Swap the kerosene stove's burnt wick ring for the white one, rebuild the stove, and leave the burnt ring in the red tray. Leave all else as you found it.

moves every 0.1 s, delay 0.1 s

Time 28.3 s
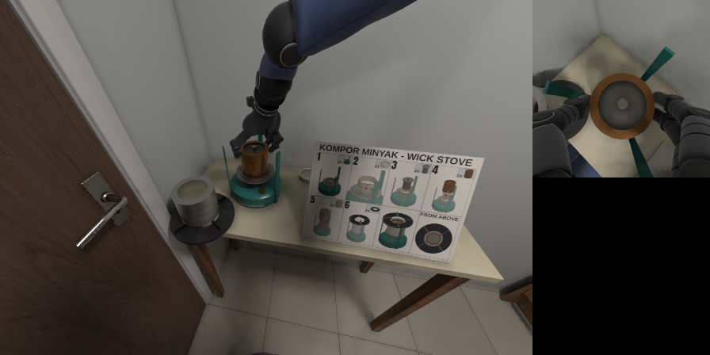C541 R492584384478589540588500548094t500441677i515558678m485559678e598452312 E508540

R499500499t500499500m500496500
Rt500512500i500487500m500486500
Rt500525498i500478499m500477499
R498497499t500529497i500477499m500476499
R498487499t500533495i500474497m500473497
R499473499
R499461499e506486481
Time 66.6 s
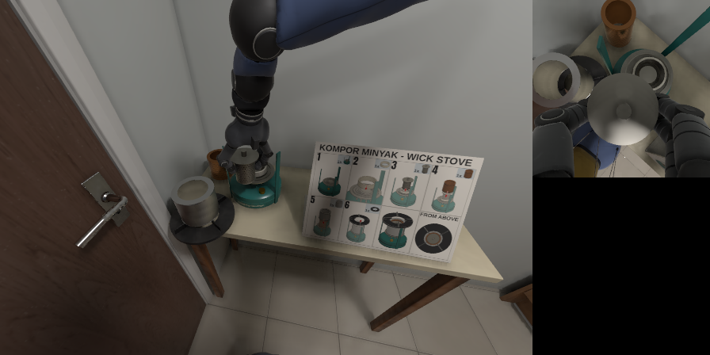C541 R485580366485595529590500544053t500462676i515537678m485537678e598464323 E508540

R506488544501508500500e496504504
R514503536501507500500e504510507
R518515525501506500500e509513508
R515518512
R509514504
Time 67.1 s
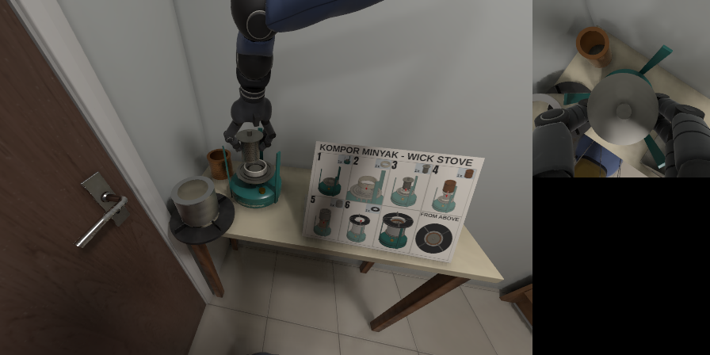C541 R491580384489595530595500532053t500462676i515537678m485537678e600467326 E508540

R502510500
R499507499
R498503499
R499500499
hold
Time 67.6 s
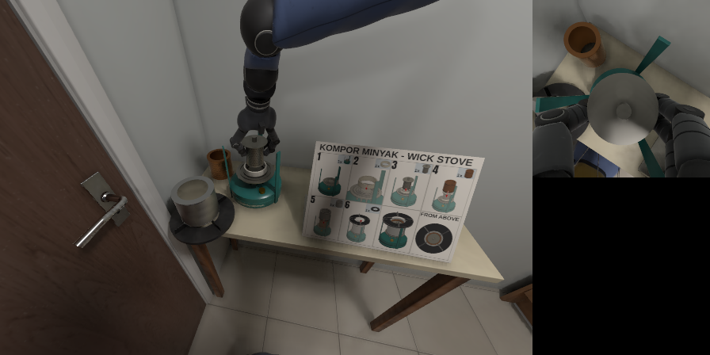C541 R492584385489594531595500532053t500462676i515537678m485537678e600469327 E508540

hold
hold
R498506498499501499500
R497513498498501498500
R497516499499500498500
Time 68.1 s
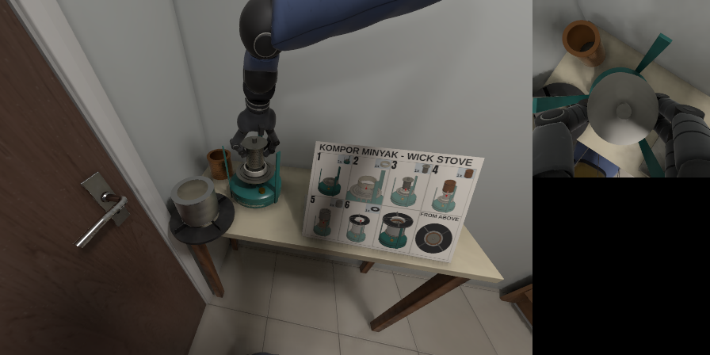C541 R492587385491595530595499532053t500462676i515537678m485537678e598470329 E508540

R498514499
R499511498
R499508499t500522494i500482496m500482496
R499504499t500508499i500494499m500494499
Rt500499500i500501500m500501500
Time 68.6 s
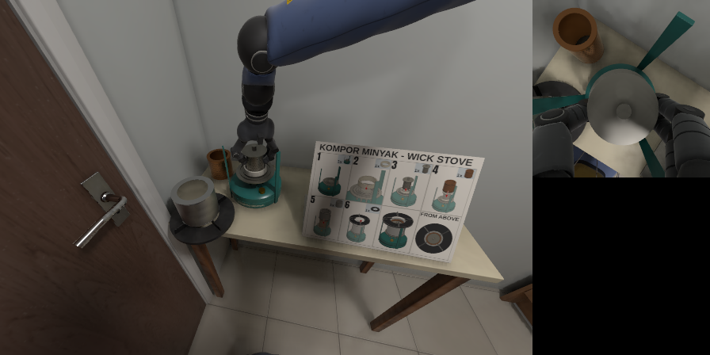C541 R492593385491595530595499532053t500462676i515538678m485538678e597473331 E508540

Rt500498500i500502500m500502500
Rt500497500i500503500m500503500
Rt500496500i500503500m500504500
Rt500488500i500512500m500512500
Rt500482500i500518500m500518500
Rm500514500
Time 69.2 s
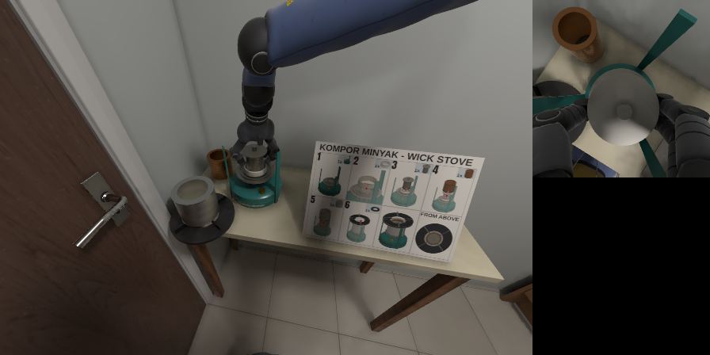C541 R492593385491595530595499532080t500448676i515550678m485551678e597473331 E508540

hold
hold
hold
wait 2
R499486499
R499471499e502486489
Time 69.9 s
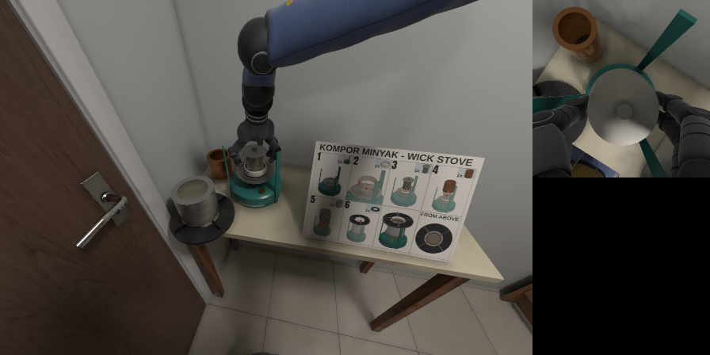C541 R492592384491595530595499532095t500440676i515558678m485558678e598473331 E508540

R498459499e503480484
R498455499e503480483
R499454500e503482483
R497457502500499500500t500496500i500503500m500504500e501484485
R486471509501497501500t500493500i500507500m500508500e492491495
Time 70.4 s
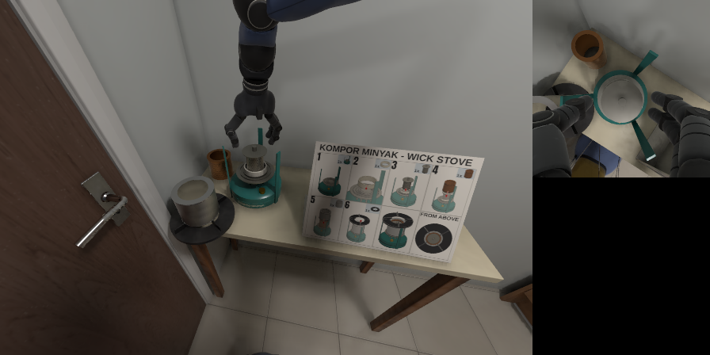C541 R491570385491595530595499532097t500439676i515559678m485559678e599462322 E508540

R475487517501495501500
R464505524502492501500
R459517527504489502500
R459525528505488503500
R461528527505487504500
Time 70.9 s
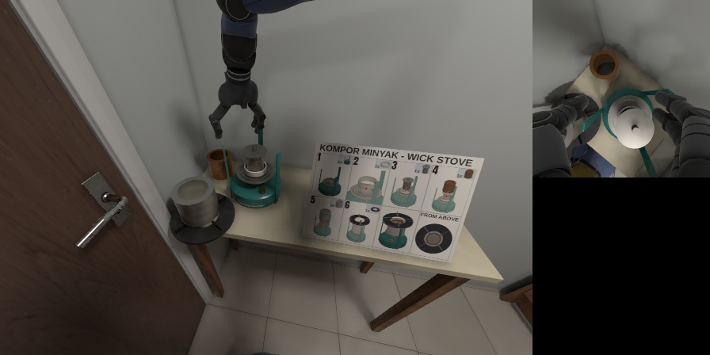C541 R474573397484593532589500547109t500434676i515565678m485565678e587467329 E508540

R462530525505487504500
R463532524505487504500e484528523
R466533522505488503500
R471533520505490503500
R478527514503493503500
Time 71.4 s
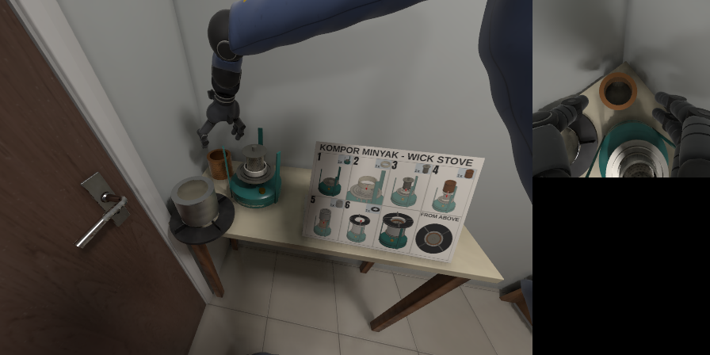C541 R456589410472590533576500565109t500434676i515565678m485566678e577480341 E508540

R487520509502496502500
R493513503502498501500
R496508500
R498504499501500501500
hold
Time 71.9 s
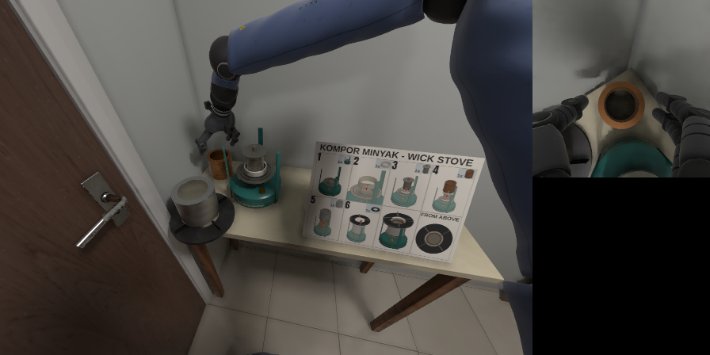C541 R452596412469589534574500568109t500434676i515565678m485566678e575485344 E508540

hold
hold
hold
R499507500
R499516500
R499524500
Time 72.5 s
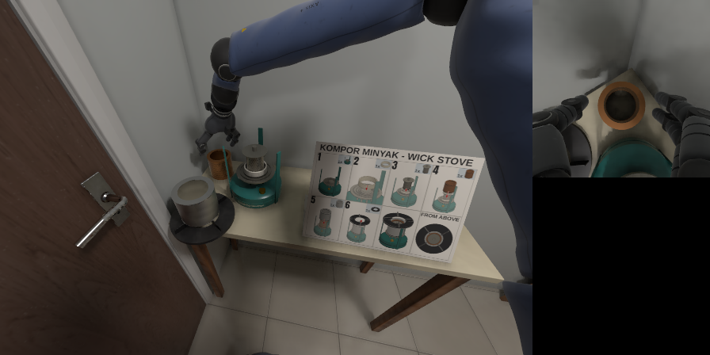C541 R453599413469589534574500567109t500434676i515565678m485566678e575487345 E508540

R499524499
R499521499
R499514499t500509500i500495500m500496500
R499507499t500510500i500487500m500489500
R499503498t500510500i500487500m500488500
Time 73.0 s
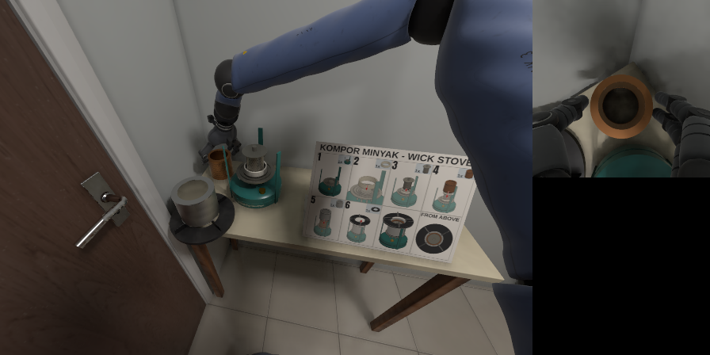C541 R452609413469589534574500567102t500438676i515562678m485564678e575493348 E508540

R499501499t500498500i500494500m500489500
Rt500501500m500498500
Rt500515500i500488500m500490500
R499500499t500529498i500481499m500483499
R499497499t500531497i500479499m500480499
R500486499t500534495i500474497m500475497
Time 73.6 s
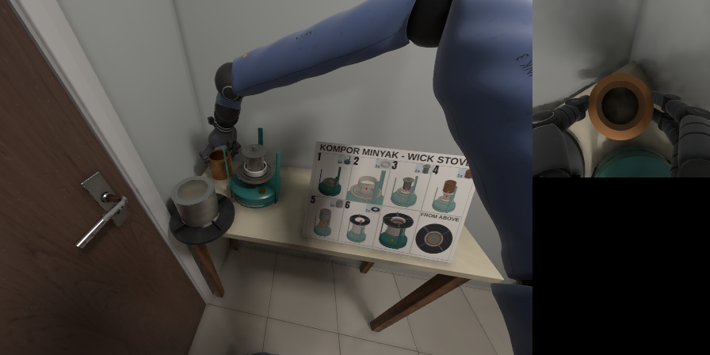C541 R452610413469589534574500568092t500441677i515555678m485557678e575493348 E508540

R500471499500501500500
R501455497500502500500i500473497e502475487
R503446495500503500500
R507443493500503499500
R510445491500504499500
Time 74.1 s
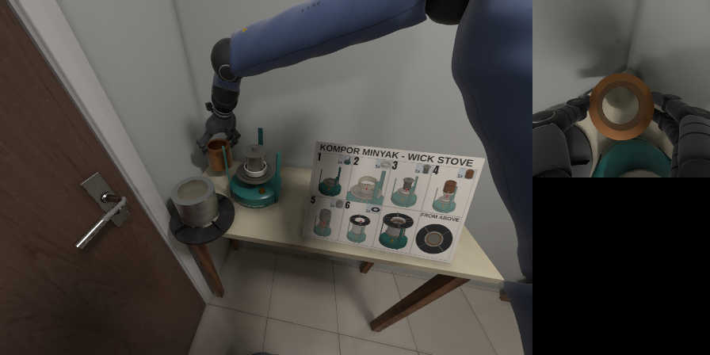C541 R454591411470589535576500565091t500442677i515555678m485557678e578480341 E508540

R514447489500505500500
R518448486500505500500
R523451483500505499500
R526454480499505499500e521474474
R529458478499506500500
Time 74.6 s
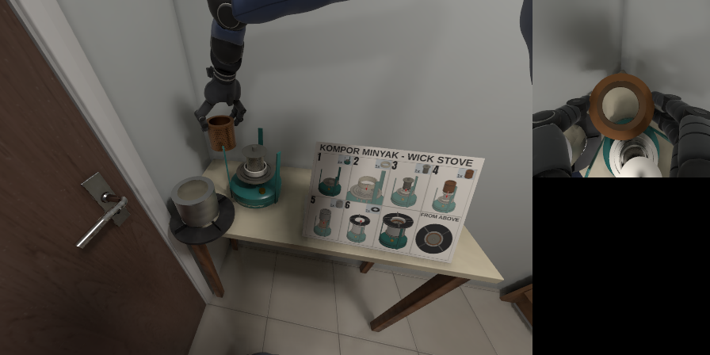C541 R464565405473589538581500558091t500442677i515555678m485557678e587466328 E508540

R533462475499506500500
R537469472500505499500
R540477471500504499500
R539489471499504499500
R536500474499503499500e534498482
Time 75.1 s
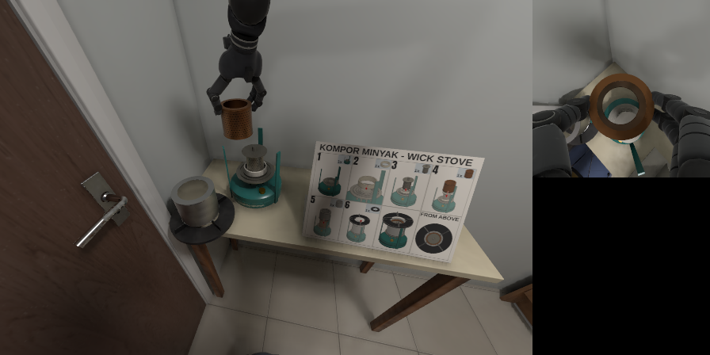C541 R483548392476588540586500551091t500442677i515556678m485557678e606458314 E508540

R525510481499502499500e524502490
R513514489e513505498
R504513495499501499500
R500509498
hold
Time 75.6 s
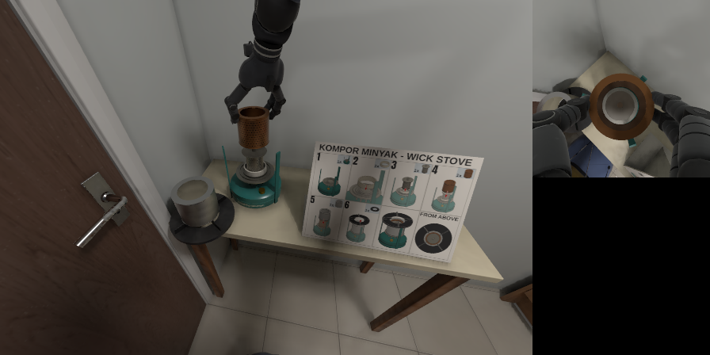C541 R493554385478589540588500548091t500442677i515556678m485557678e612459312 E508540

hold
hold
R499499499
hold
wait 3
R498510499
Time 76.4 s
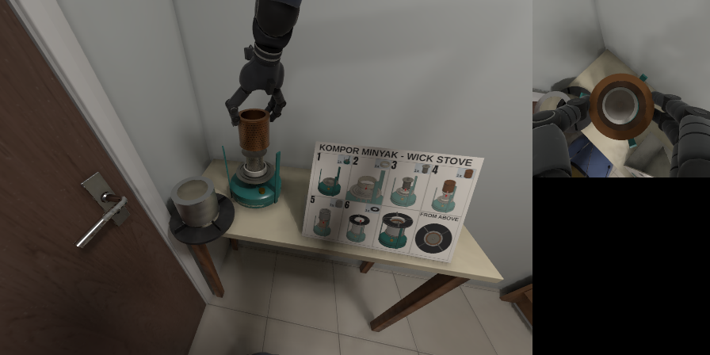C541 R493555385478589540588500548091t500442677i515556678m485557678e612459312 E508540

R497522499
R497532499
R498535499
R499538499e501518516
R499537499e500517515
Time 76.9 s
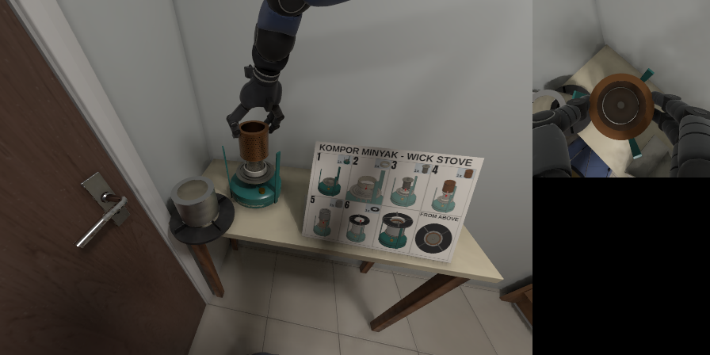C541 R492569385478589540588500548091t500442677i515555678m485557678e611466320 E508540

R499530498e500516514
R499524498e501513511
R499516499
R499511499t500524498i500480499m500481499
R499505499t500508500i500493500m500493500
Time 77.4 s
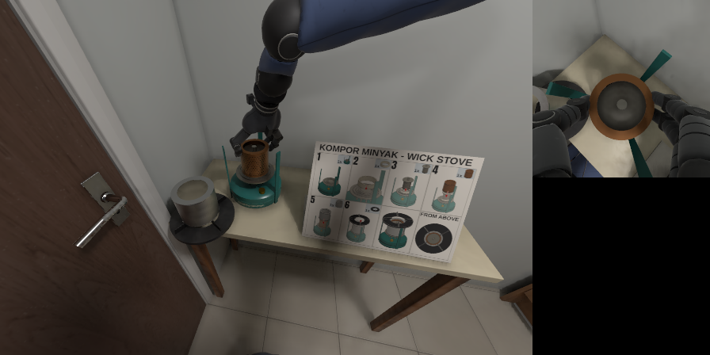C541 R492583385478589540588500548091t500442677i515556678m485557678e610471325 E508540

Rt500499500i500501500m500501500
Rt500498500i500502500m500502500
Rt500497500i500503500m500503500
Rt500497500i500504500m500504500
Rt500494500i500507500m500506500
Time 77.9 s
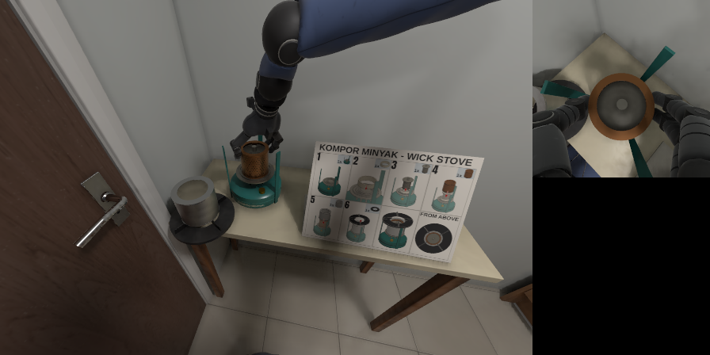C541 R492584385478589540588500548098t500439677i515559678m485560678e610472325 E508540

Rm500504500
Rt500497500i500503500
hold
hold
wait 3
R499486499
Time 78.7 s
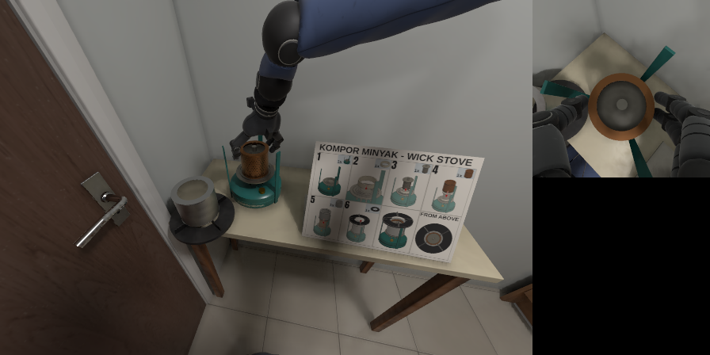C541 R492584385478589540588500548108t500434677i515564678m485564678e610472325 E508540

R499472499
R499462499
R498462497t500497500i500503500m500503500e504484485
R497467491t500489500i500512500m500512500e502484485
R493473483t500485500i500515500m500515500e500486487
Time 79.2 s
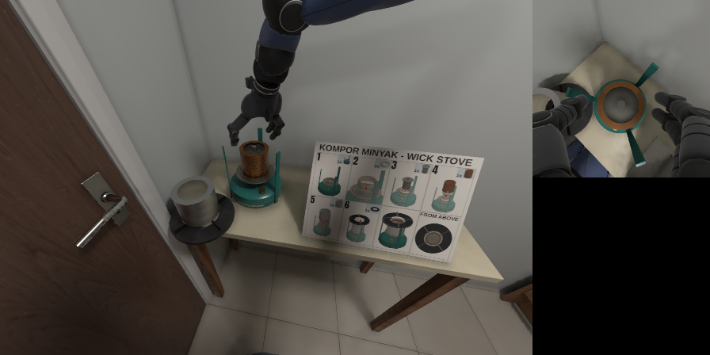C541 R492568383478589540588500548116t500430677i515569678m485568678e611464318 E508540

R481484473500499500500e491488493
R469494464500498500500t500494500e480489499
R460505462500498499500e470491506
R458512464500497499500t500501500e465494510
R457517467500497500500t500501500e463498513
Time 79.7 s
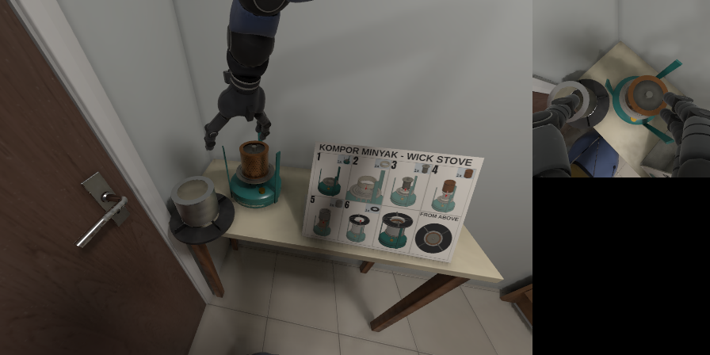C541 R477566367477589540586499550138t500418677i515579678m485579678e599458318 E508540

R458519469e462501514
R457522471500498500500e458503516
R457524473500497500500e456505516
R459526478500497500500e457508516
R463526483e460510515
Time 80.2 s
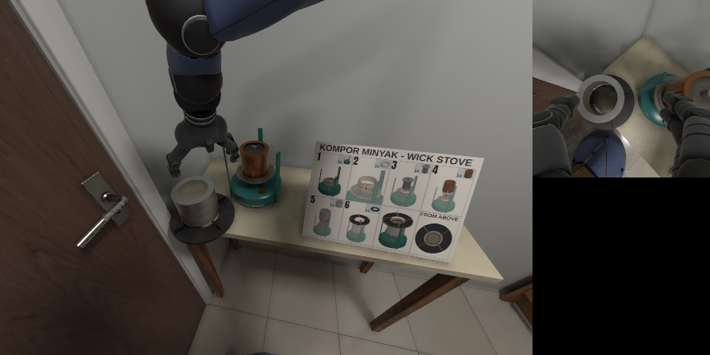C541 R455578353476589539584499554138t500419677i515579678m485579678e575458325 E508540

R472522490499499501500e470511513
R481516495500499501500
R490510499
R494506501500499500500
R497503501
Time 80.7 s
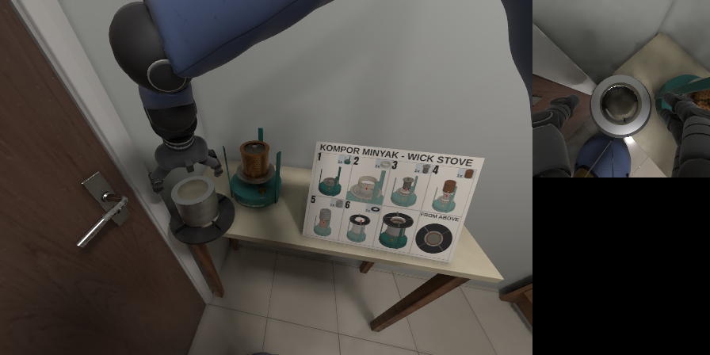C541 R446587351475589538583500555138t500419677i515579678m485579678e564462329 E508540

hold
hold
hold
hold
R499507499
R498516499
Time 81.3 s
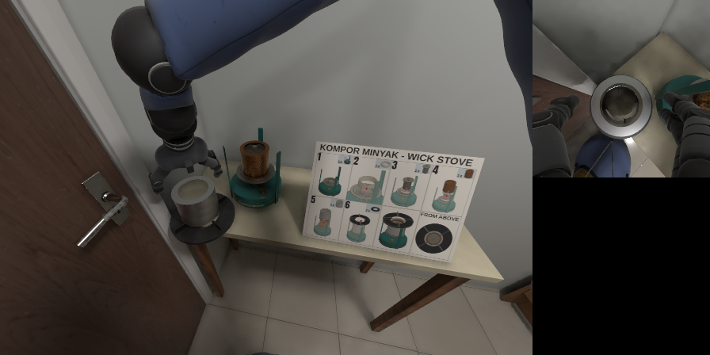C541 R446588351475589538583500555138t500419677i515579678m485579678e564463330 E508540

R498523499
R499524499
R499520499
R499514499t500504500i500496500m500496500
R499508499t500512500i500488500m500489500
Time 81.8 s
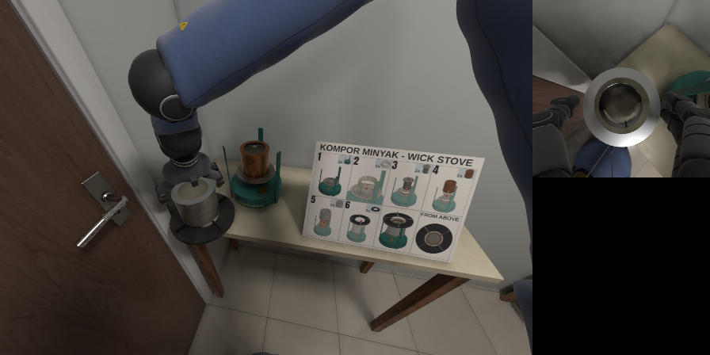C541 R446599351475589538583500555136t500420677i515579678m485578678e560469334 E508540

R499504498i500488500m500489500
R499501499t500508500i500490500m500490500
Rt500500501i500497501m500497501
Rt500513503i500489502m500489502
Rt500527503i500480502m500480502
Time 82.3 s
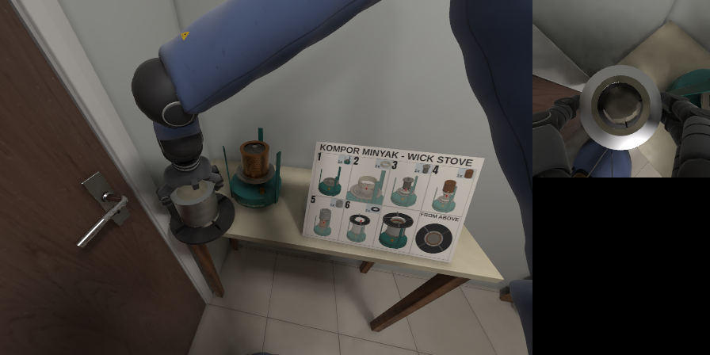C541 R446600351475589538583500555121t500426677i515570678m485570678e560470335 E508540

R499497499t500531501i500477501m500477501
R499486500t500534499i500474500m500474500
R499471500e509484488
R500456500i500473500e516477482
R503446500500499500500e522475478
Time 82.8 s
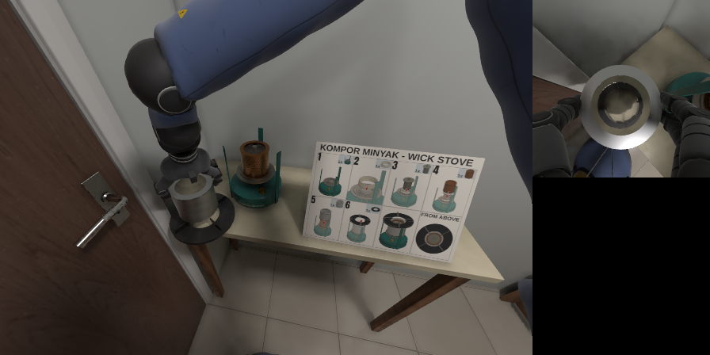C541 R446590351475589538583500555118t500428677i515569678m485569679e564464330 E508540

R506443503e527477478
R509444506500499500500e528480479
R511445509500498500500e530483479
R515447512e532485480
R520449515500498500500e534488481
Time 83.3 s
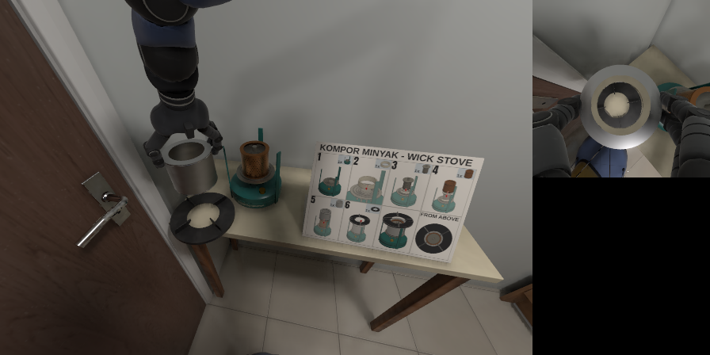C541 R452561355473589537582500558118t500428677i515569678m485569678e579453319 E508540

R525453518e535491482
R530460521500498500500
R534466525
R538475528500499499500
R541483530500499499500
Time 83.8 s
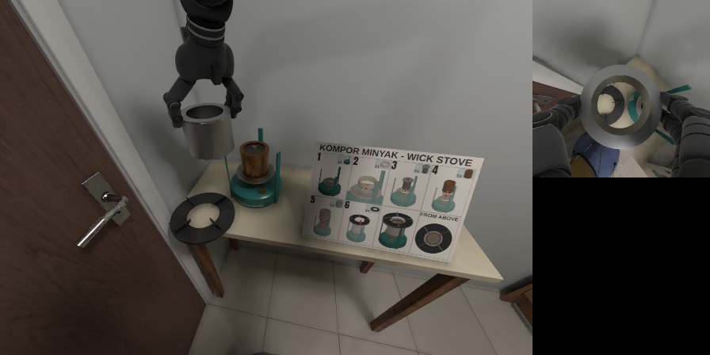C541 R471541369473589536580500560118t500428677i515569678m485569678e598451311 E508540

R542493531500499500500
R542503531500499500500e536515498
R538514528501499500500e531517501
R532521523501499500500e526518504
R521522515
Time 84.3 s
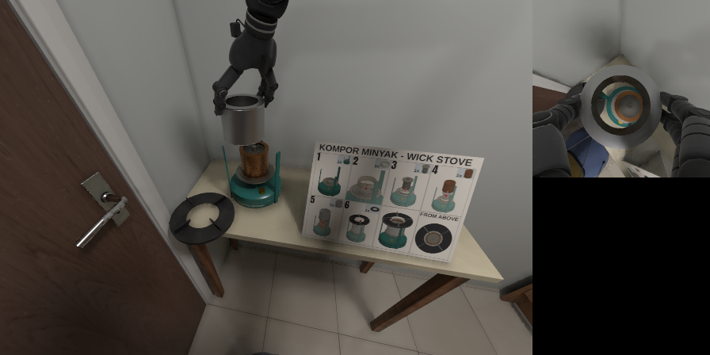C541 R489546383471589535578501562118t500428677i515569678m485569678e615459310 E508540

R510518507
R503512501
R500508500
hold
R499500499
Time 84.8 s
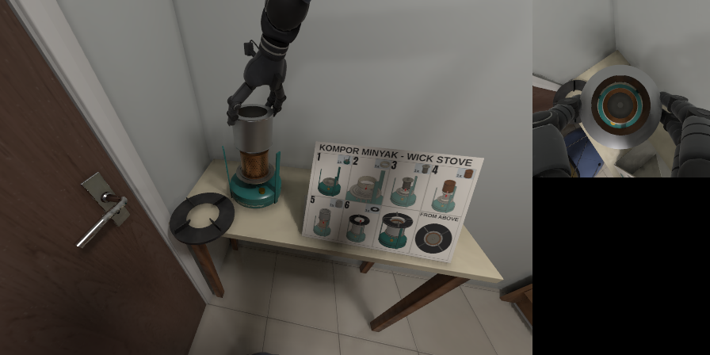C541 R492553385471589536578500562118t500428677i515569678m485569678e618462312 E508540

hold
hold
R499498499
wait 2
R499510498
R499522498
R499532499
R499535499e501516514
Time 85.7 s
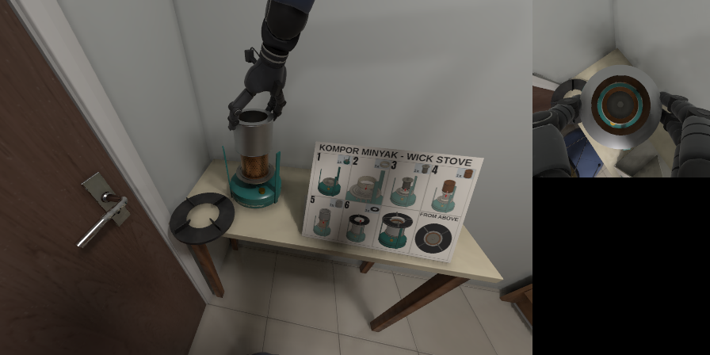C541 R493561385471589536578500562118t500428677i515569678m485569678e618466316 E508540

R499537499e500516514
R499536498
R499530498
R499524499
R499516499
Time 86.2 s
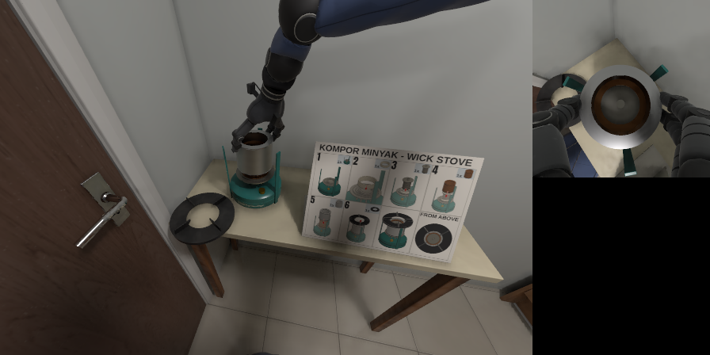C541 R493577385471589536578500562118t500428677i515569678m485569678e618473322 E508540

R498511498t500525501i500480501m500481501
R498505498t500508501i500493501m500493501
Rt500499500i500501500m500501500
Rt500498500i500502500m500502500
R499500500t500497500i500503500m500503500
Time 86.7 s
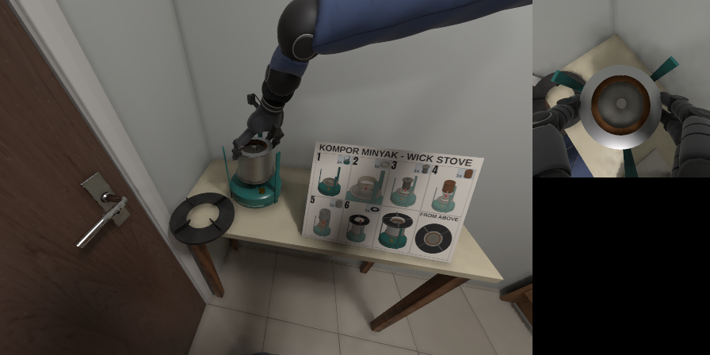C541 R493582385471589536578500562122t500426677i515570678m485570678e617475324 E508540

Rt500497500i500504500m500504500
Rt500493500i500507500m500507500
Rt500496500
hold
hold
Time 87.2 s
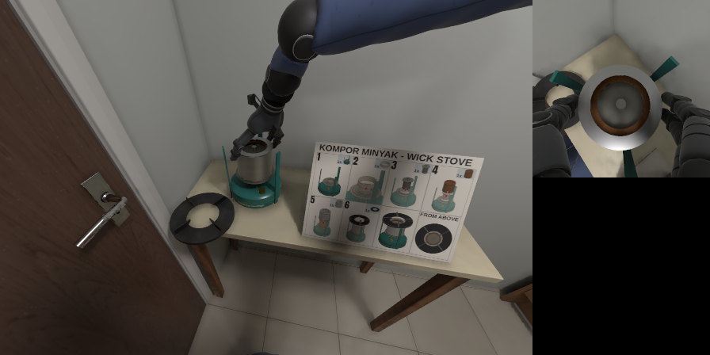C541 R493582385471589536578500562136t500419677i515578678m485578678e617475324 E508540

hold
R499499499
hold
Rt500501500
hold
R499497499
R499486499
R499473499e501487489
R498462498500500499500
R495459495499499498500t500504500i500497500m500497500
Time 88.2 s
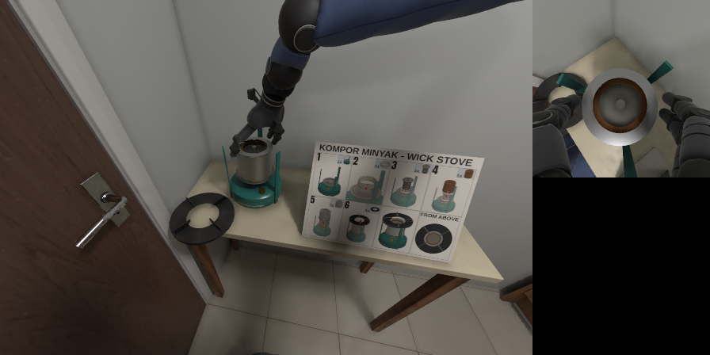C541 R493573384471589536578500562135t500420677i515578678m485578678e617470320 E508540

R487466484497499498500t500512500i500489500m500489500
R478478473496498497500
R470494464495497495500t500508500i500489500m500489500
R466505460494497493500t500505500i500489500m500489500e461485505
R466515460493497493500t500504500i500489500m500489500e457489509
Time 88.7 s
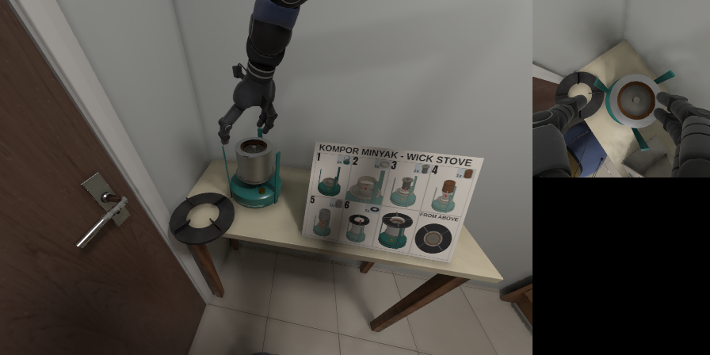C541 R481565370477593528576499565108t500433677i515563678m485563678e605461318 E508540

R467521461493496493500t500506500i500489500m500489500e458495512
R470527463492496493500t500508500i500489500m500489500
R472531465492496493500t500508500i500489500m500489500
R474535469492496493500t500509500i500488500m500488500
R475538471492496492500t500508500i500488500m500488500
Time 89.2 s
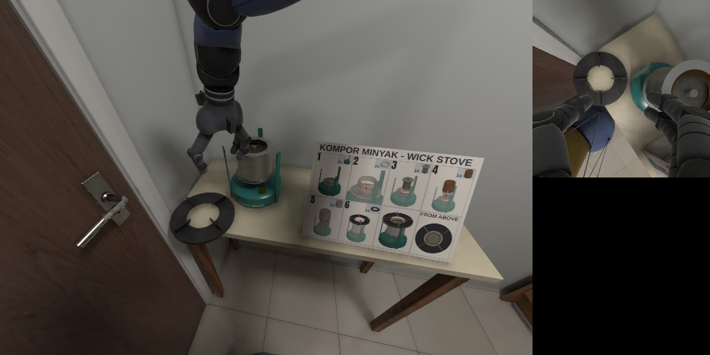C541 R468577353486598516572499570083t500442677i515548678m485548678e582461326 E508540

R478542475492496493500t500509500i500488500m500488500e455516520
R481545478493497494500t500511500i500488500m500488500
R487545483494497495500t500512500i500487500m500487500
R490542488495498496500t500512500i500487500m500487500
R494533494497498497500t500512500i500487500m500487500
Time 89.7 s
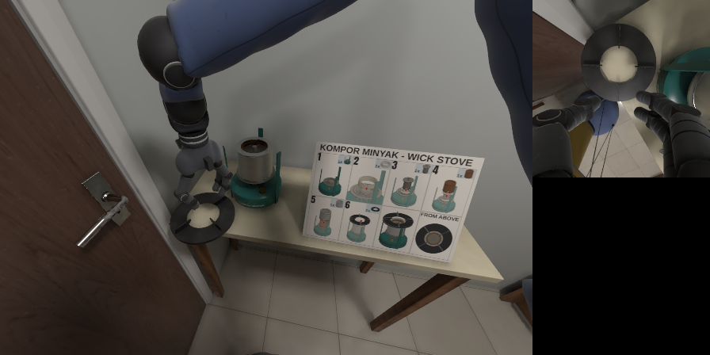C541 R459600342497600503567500574049t500458677i515529679m485529679e562471336 E508540

R497524497498499498500t500513500i500494500m500494500
R499514498t500513500i500494500m500494500
R499509498t500513500
Rt500503499i500495499m500495499
Rt500510495i500490496m500490496
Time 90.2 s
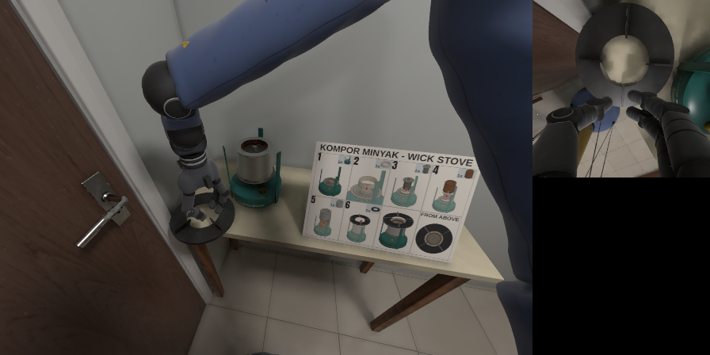C541 R458611340500600500566500575018t500478677i515518679m485518679e558476339 E508540

Rt500503500i500500499m500500499
Ri500503501m500503501
hold
Rm500502501
hold
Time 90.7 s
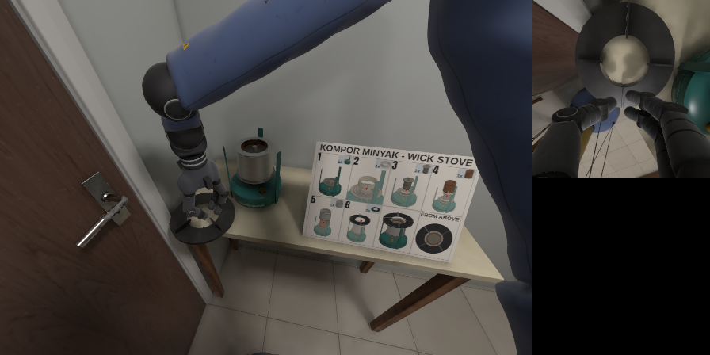C541 R458611341499600500566500575014t500481677i515517678m485517678e558476339 E508540

hold
R500508500500499500500
R500518501
R500526501500499499500
R499526501e492515509
R499522500e494513508
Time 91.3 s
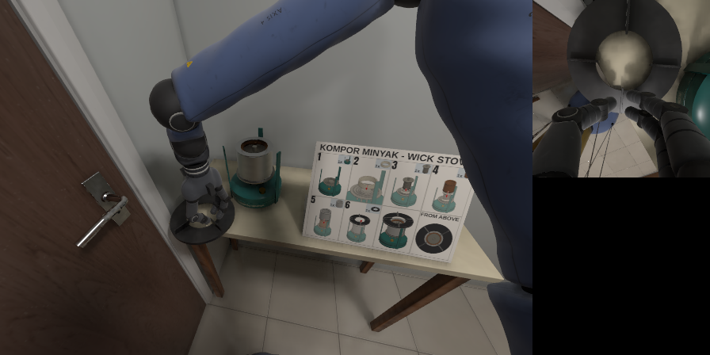C541 R459620341500600500565500576014t500481677i515517678m485517678e555481343 E508540

R499516498e497510506
R499509498
hold
hold
Rt500505500i500495500m500495500
hold
